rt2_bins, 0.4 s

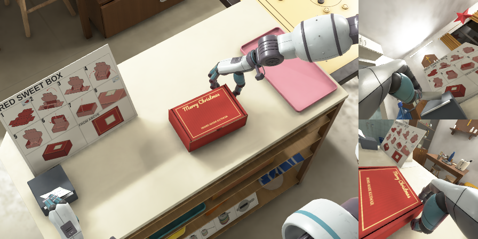R 753 -71 49, -11 18 -98, 83 55 1, 50, tips 22 23 153, 30 93 154, 6 93 154. L 665 648 140, 86 7 -51, -50 -5 -86, 0, tips 19 -49 153, 25 -64 155, 8 -56 78. Base. Camera -31 662 1627, 42 -29 -86, -55 -84 1

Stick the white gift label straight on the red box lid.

0 128 128 128 128 128 128 149 128 128 128 128 128 128 128 128 128 128 127 129 128 128 128 255 128 128 128 128 126 128 128 128 128 128 128 128
